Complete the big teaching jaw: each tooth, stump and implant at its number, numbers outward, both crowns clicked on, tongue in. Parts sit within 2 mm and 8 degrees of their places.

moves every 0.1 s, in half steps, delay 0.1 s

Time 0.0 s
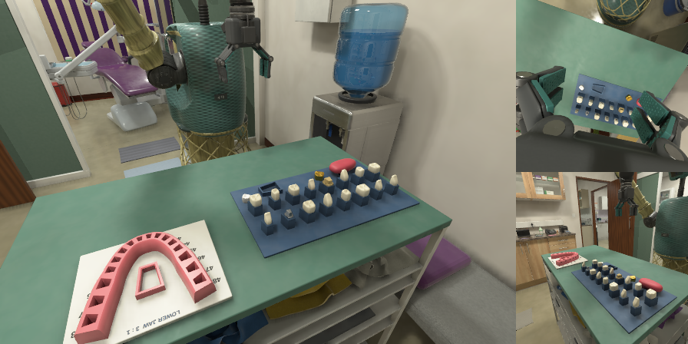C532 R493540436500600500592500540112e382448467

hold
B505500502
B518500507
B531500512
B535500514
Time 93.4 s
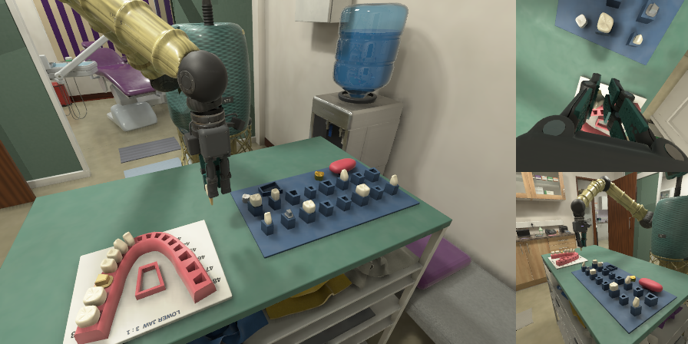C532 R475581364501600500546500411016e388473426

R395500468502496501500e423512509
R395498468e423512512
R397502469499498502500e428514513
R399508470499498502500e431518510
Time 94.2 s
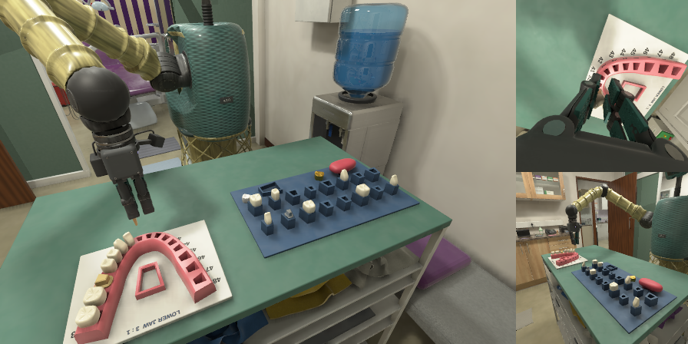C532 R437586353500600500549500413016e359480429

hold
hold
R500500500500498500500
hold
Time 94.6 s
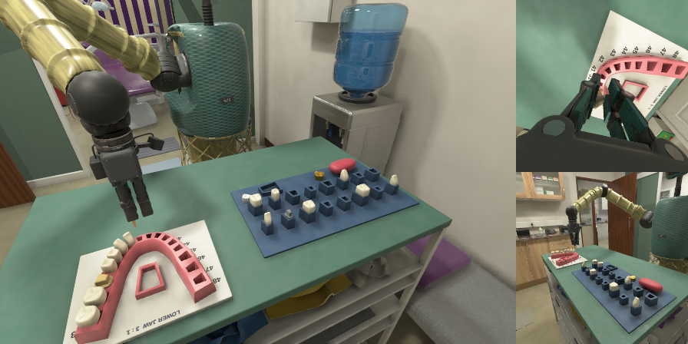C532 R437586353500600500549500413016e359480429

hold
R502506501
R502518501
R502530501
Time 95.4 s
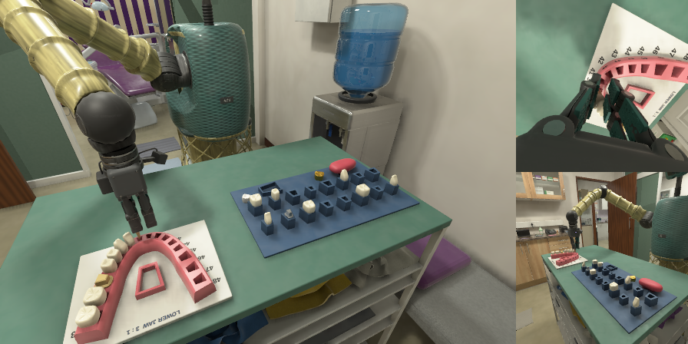C532 R437596353500600500549500413016e360483427

R500526500e504510491
R502522501e503510492
R500518503
R502512501
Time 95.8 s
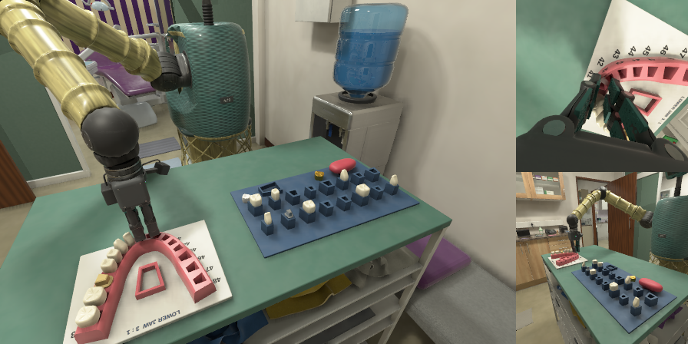C532 R437602353500600500549500413016e361486424

R502508501
hold
hold
R500502503500500500510
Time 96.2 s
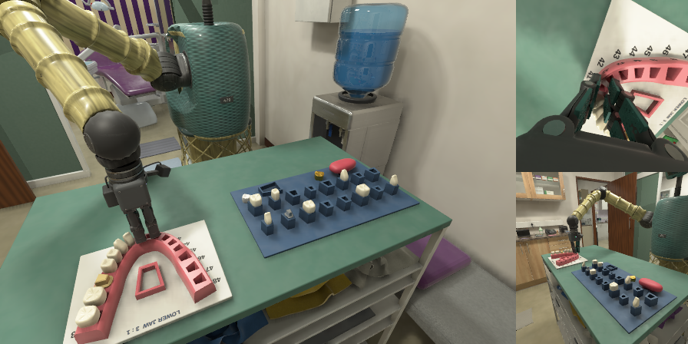C532 R437603353500600500549500413016e362486424

R500500503500500500508
R500498503
R502490501
R502476501
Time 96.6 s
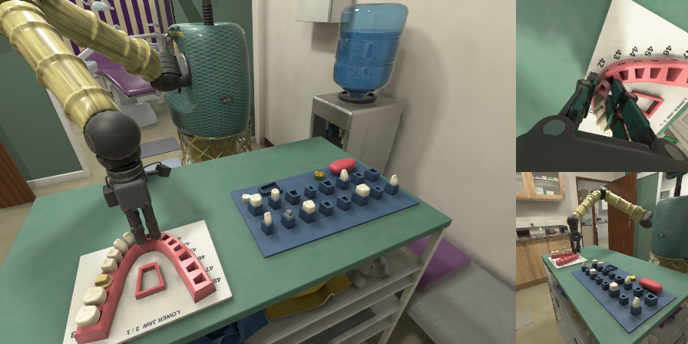C532 R437602353500600500549500413024e362485425

R504460501500500500506
R518448505e502484511
R539446508500502500500e514480508
R570458512500504500500e544478499
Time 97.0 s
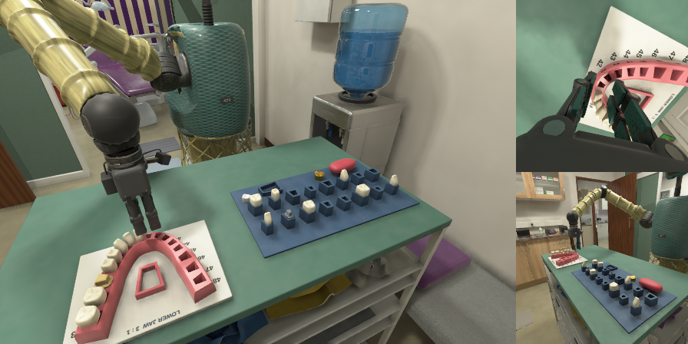C532 R441592354500600500549500413030e363482427

R595474518500506500500e569478492
R608488520500506500500e581484486
R608494520500504500500e585488484
R608500520500504500500e585494484
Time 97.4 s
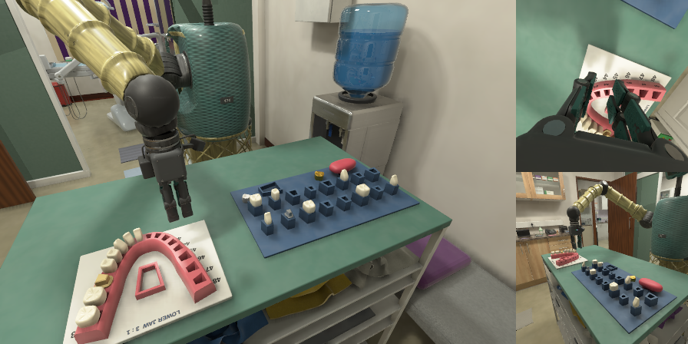C532 R460589357500600500546500411030e374478425

R608502520501506498500e584498488
R608500520e585500491
R608498520498504499500e585500494
R607498522498506499500e585502494
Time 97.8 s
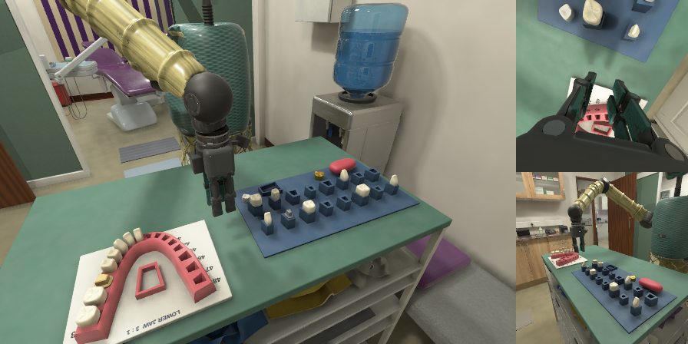C532 R486589361499600500542500409030e398477422

R605502520e584506495
R601510520500504500500e584512495
R592520516500504500500e577518495
R561530511500504497500
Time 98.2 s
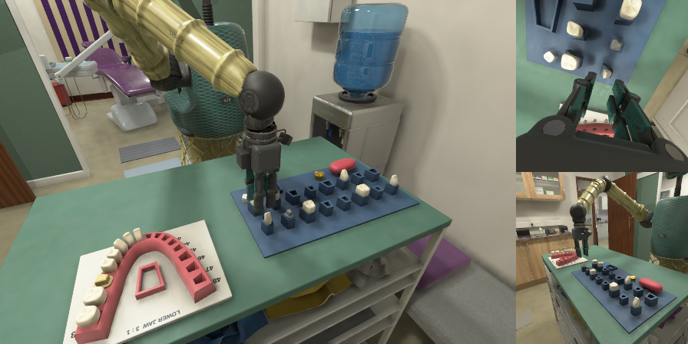C532 R508591365499600501539501408030e417480421

R528532505
R506520502
R500506500
R499500502500500500500
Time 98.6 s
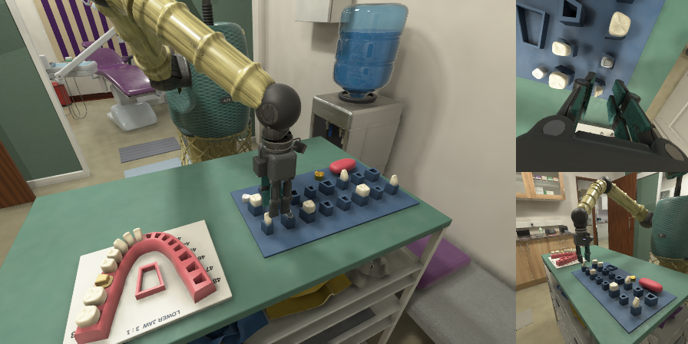C532 R511596366500600500538500407030e420482420

hold
hold
R499510502
R500522503
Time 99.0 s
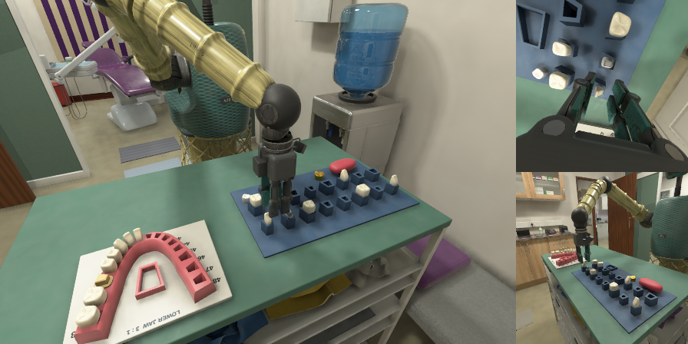C532 R511596366500600500538500408030e420482420

R500534503
R499536502
R499528502e503514492
R502516501e500512493
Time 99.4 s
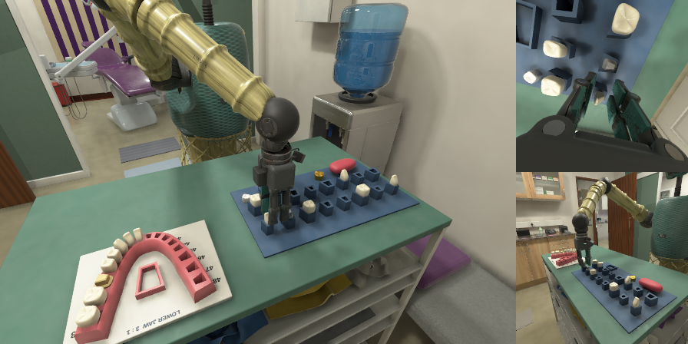C532 R511603366500600501538501407030e422485418

R502508501
hold
hold
R500498500500500500479
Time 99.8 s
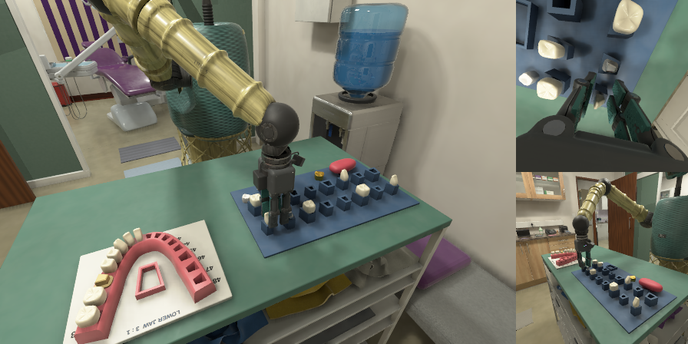C532 R511604366500600500538500407030e422486418

hold
hold
hold
R500496500
R500484500500500500493
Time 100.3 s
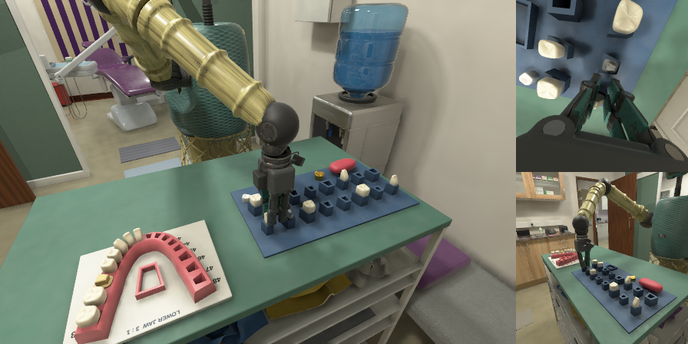C532 R511604366500600500538500407016e422486418

R500468500
R500452503
R499442502e485476514
R490438498e476476513
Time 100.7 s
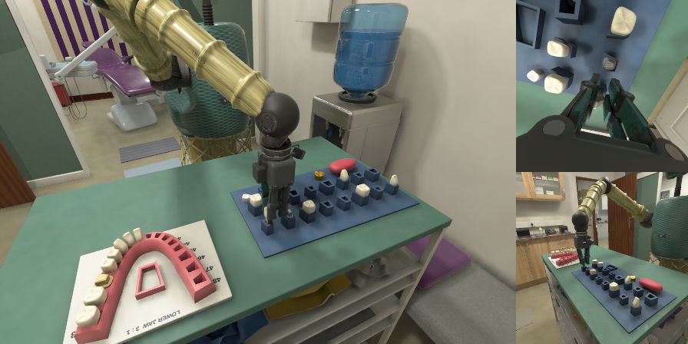C532 R511596366500600500538500408016e420481420

R473438493500502500500e466474513
R444446490e445472512
R417456486500502500500e429474511
R404472484502504501500e420482510
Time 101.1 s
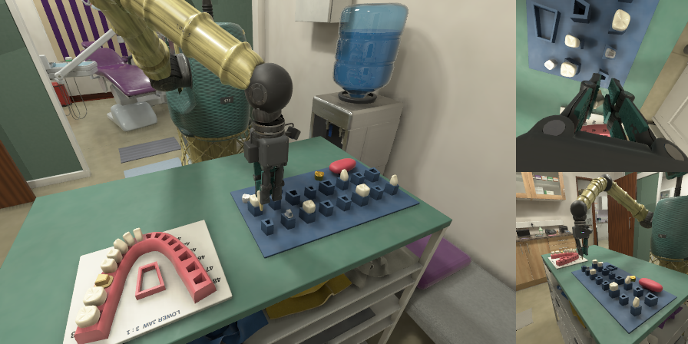C532 R502584365500600500537500407016e408475423

R401484481e421490508
R399494480500502503500e421494508
R398496482499502502500e421496508
R399498483500504500500e421498511
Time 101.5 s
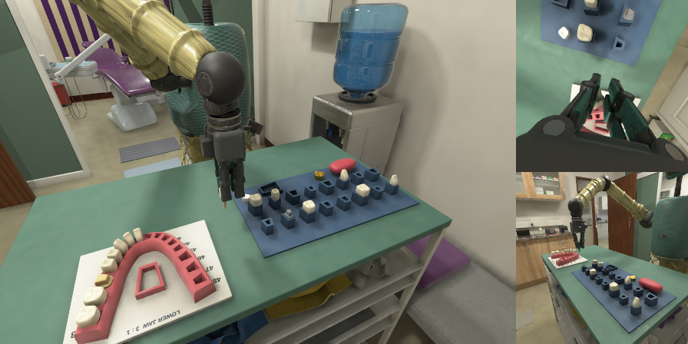C532 R481581361500600500535500406016e391474425

R398500482e424502510
R399500480500504503500e428504513
R401500481e429506514
R404504484499502502500e432508513
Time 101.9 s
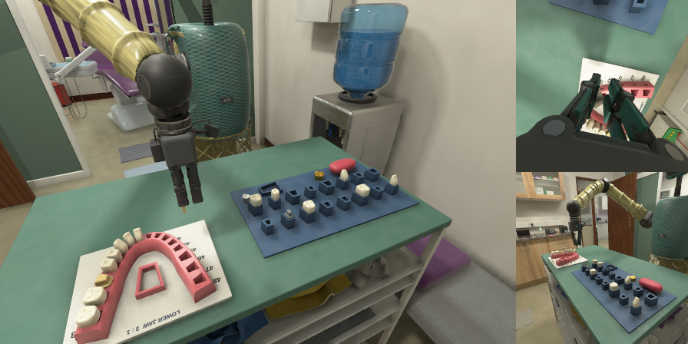C532 R459581357500600500533500405016e374474428

R413512485500502500500e439512511
R439522489e461514504
R467528494500502503500e485512497
R491518499
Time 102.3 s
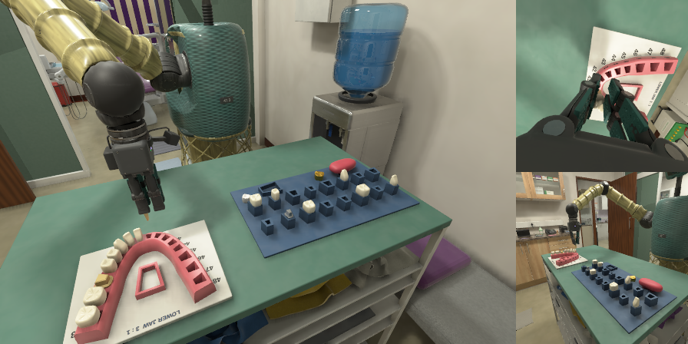C532 R443585354501600500532500405016e364477429

hold
R500498503
hold
R500502500
